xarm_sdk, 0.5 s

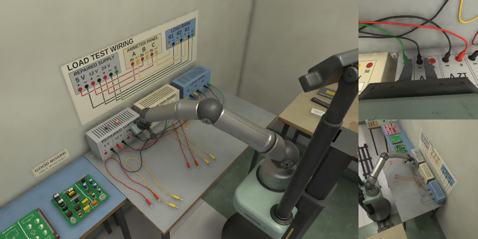R 725 241 878, 50 1 -87, -1 100 0, 26. Base. Camera -112 799 1868, 51 -54 -67, -73 -68 -1
arm.set_servo_cartesian([725.0, 241.4, 878.2, 180.0, 29.8, -179.3])
arm.set_gripper_position(203)
base.move(0.0, 0.0, 0.0)

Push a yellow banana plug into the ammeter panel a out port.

arm.set_servo_cartesian([646.8, 216.8, 908.3, 179.9, 29.8, -149.7])
base.move(0.0, 0.1, 0.0)
